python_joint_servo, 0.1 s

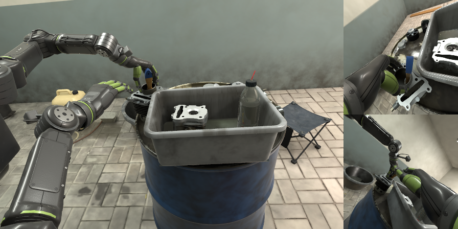R joints 80 11 -83 114 -145 35 -131, 345 234 210, 17 60 -79, 17 77 62, 14, tips 68 87 86, 29 112 119, 6 120 126, -19 113 120, -42 96 104. L joints 78 100 -76 119 59 -66 74, 407 502 139, 16 -11 -98, -72 -70 -4, 54, tips 14 -11 125, 21 -80 126, 3 -80 126, -12 -73 122, -28 -75 109. Torso joints 413. Camera 571 -315 549, -8 83 -56, 100 5 -8
right.servo_j([1.401, 0.183, -1.448, 1.992, -2.538, 0.613, -2.295])
right.gripper.move(0.014)
right.move_thumb(0.068, 0.087, 0.086)
right.move_index(0.029, 0.112, 0.119)
right.move_middle(0.006, 0.120, 0.126)
right.move_ring(-0.019, 0.113, 0.120)
right.move_little(-0.042, 0.096, 0.104)
left.servo_j([1.359, 1.744, -1.325, 2.079, 1.037, -1.156, 1.292])
left.gripper.move(0.054)
left.move_thumb(0.014, -0.011, 0.125)
left.move_index(0.021, -0.080, 0.126)
left.move_middle(0.003, -0.080, 0.126)
left.move_ring(-0.012, -0.073, 0.122)
left.move_little(-0.028, -0.075, 0.109)
torso.move(0.413)

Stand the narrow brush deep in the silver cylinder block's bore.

right.servo_j([1.400, 0.184, -1.447, 1.994, -2.539, 0.614, -2.295])
right.move_thumb(0.069, 0.088, 0.087)
right.move_index(0.029, 0.111, 0.119)
left.servo_j([1.371, 1.745, -1.300, 2.074, 1.067, -1.182, 1.268])
left.gripper.move(0.039)
left.move_thumb(0.017, -0.042, 0.118)
left.move_index(0.020, -0.062, 0.123)
left.move_middle(0.005, -0.068, 0.123)
